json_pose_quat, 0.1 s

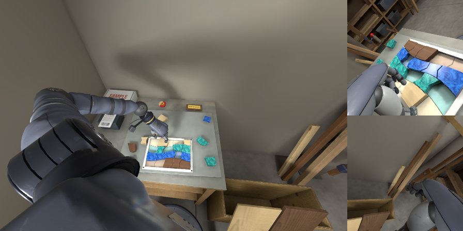R 487 -363 438, 0 0 -100, 100 0 0, 96, tips 15 -12 123, 21 106 124, 4 106 125, -13 107 122, -28 104 102. L 357 355 65, 1 0 -100, -26 97 0, 32, tips 15 -14 124, 15 -79 125, 6 -44 74, -10 -40 66, -21 -39 59. Head 40 50. Camera 109 49 737, 49 41 -77, 64 -77 0
{"right": {"position": [0.487, -0.363, 0.438], "rotation": [0.000, -0.707, -0.707, 0.000], "gripper": 0.096, "thumb": [0.015, -0.012, 0.123], "index": [0.021, 0.106, 0.124], "middle": [0.004, 0.106, 0.125], "ring": [-0.013, 0.107, 0.122], "little": [-0.028, 0.104, 0.102]}, "left": {"position": [0.357, 0.355, 0.065], "rotation": [0.004, -0.130, 0.992, 0.001], "gripper": 0.032, "thumb": [0.015, -0.014, 0.124], "index": [0.015, -0.079, 0.125], "middle": [0.006, -0.044, 0.074], "ring": [-0.010, -0.040, 0.066], "little": [-0.021, -0.039, 0.059]}, "head": [0.699, 0.873]}

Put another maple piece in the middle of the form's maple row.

{"left": {"position": [0.343, 0.378, 0.069], "rotation": [0.002, 0.023, 1.000, -0.001], "gripper": 0.033, "thumb": [0.015, -0.013, 0.124], "index": [0.015, -0.080, 0.125], "little": [-0.021, -0.040, 0.059]}}
